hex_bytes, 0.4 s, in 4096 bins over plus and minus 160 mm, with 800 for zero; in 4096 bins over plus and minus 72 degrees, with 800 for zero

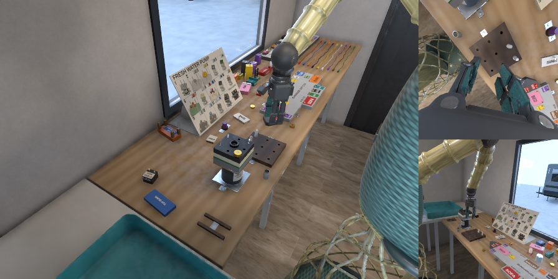R 244 551 828, 0 100 -1, -10 1 99, 42. Base. Camera 744, 0 63 78, 100 0 0

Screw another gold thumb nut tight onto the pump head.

506AC392380A8083E49EC800800800
